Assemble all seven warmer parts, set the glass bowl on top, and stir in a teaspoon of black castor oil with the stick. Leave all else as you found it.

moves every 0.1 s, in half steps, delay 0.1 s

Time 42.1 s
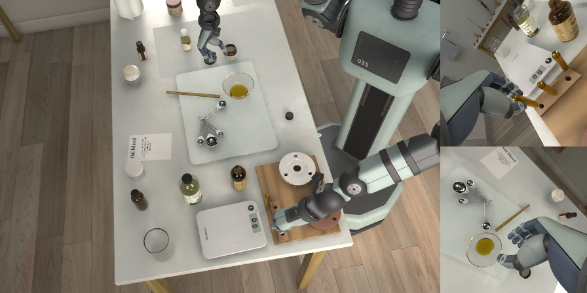C559 R480748487556583492417556502032t513517604i518561606m503561605r490562602e527648480 L525770354500600500599500516008t513472604i520450606m505453605r492465550e609687370

L562454538500500504500i499504499
L583480553500500504500t501495499
L589498557500500504500e575478483
L569520546501500504500t500496499i499503499e553502481
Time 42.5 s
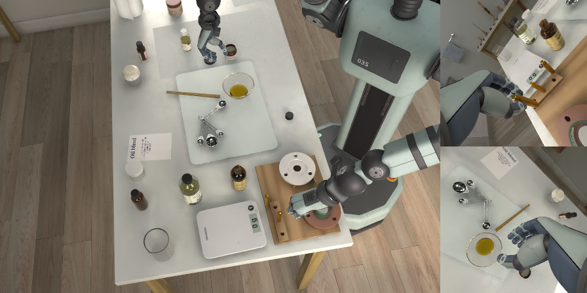C559 R480748487556583492417556502032t513517604i518561606m503561605r490562602e527648480 L539765363497600499599503516008t513472605i520450606m505453605r492465550e624678368

L537544524t500497499r500500501
L514554508500500500500t500498499i500502499m500500499
L503544503r500501502
L501524504
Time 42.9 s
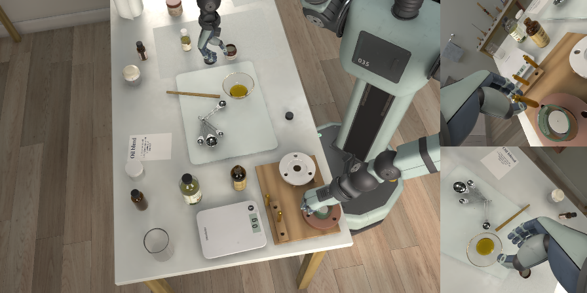C559 R479749487556583492417556502032t513517604i518561606m503561605r490562602e526648480 L544774366496600499599504515009t513473604i520450605m505453605r492465552e625683366

Lt501493499i499504499m500502500
L503500501t502489497i499506498m499504498r500499498
Lt502488497i498507498m499505498r500500498
Lt501490497r500500498
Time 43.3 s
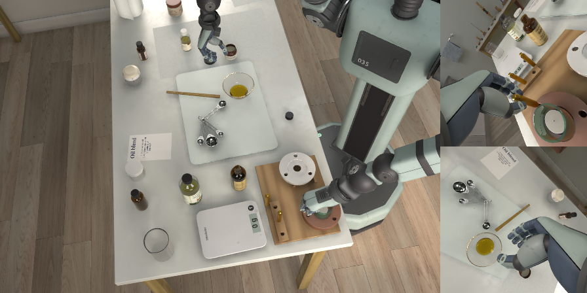C559 R480748487556583492417556502032t513517604i518561606m503561605r490562602e526648480 L544775367496600499599504515006t513471604i520450606m505455604r492465551e625683365

L502500499502500499500t501493498i499506498m500502500r500500498
L502502499503500497500t501495498i499505498m501500500
L502504499503500497500t501497499i499504499r500499499
L501506502t501497499i499504499m500499500
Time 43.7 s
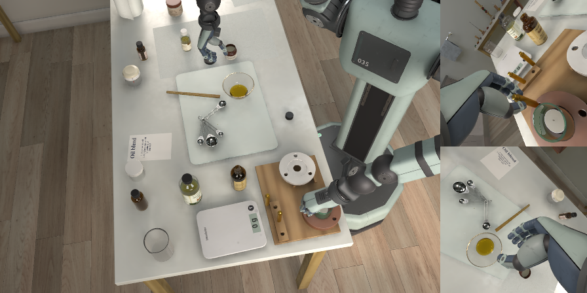C559 R480748487556583492417556502032t513517604i518561606m503561605r490562602e526648480 L544776366497600501599502515007t513472604i520450606m505454605r492465549e624684366

L501508502502500499500r500500501
L503508501r500500502
L503508501m500501500
L503510501t500496499i499505498
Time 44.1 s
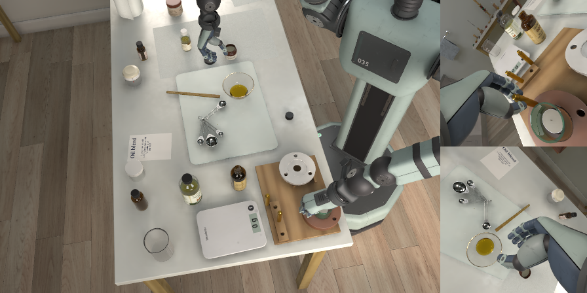C559 R480748487556583492417556502032t513517604i518561606m503561605r490562602e526648480 L544778366498600502599502515007t513472604i520450606m505454605r492465551e623685365

L502510499t500495499
L502508499
L503504501t501495499
hold
